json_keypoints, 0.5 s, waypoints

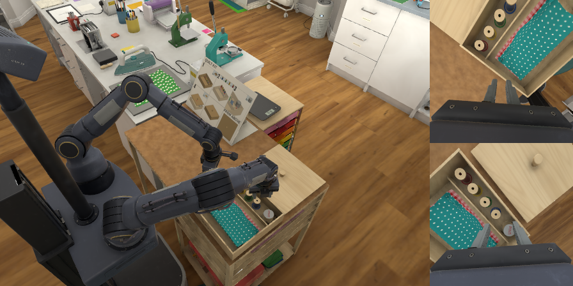R 555 -316 121, 16 7 -99, 81 -58 9, 50. L 453 -127 142, 3 0 -100, -83 -56 -2, 19. Base. Camera 8 -716 1156, 41 53 -74, 79 -61 0
{"right": {"points": [536.4, -324.4, 239.6, 526.8, -296.3, 118.3, 583.6, -336.5, 124.5]}, "left": {"points": [449.3, -126.3, 261.9, 436.6, -137.4, 141.5, 468.8, -115.8, 142.3]}, "base": [0.0, 0.0, 0.000]}

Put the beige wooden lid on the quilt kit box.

{"right": {"points": [635.1, -272.8, 232.2, 658.3, -234.8, 115.4, 683.7, -299.7, 120.3]}, "left": {"points": [434.0, -44.4, 294.5, 427.3, -61.8, 174.4, 442.4, -26.1, 174.7]}}
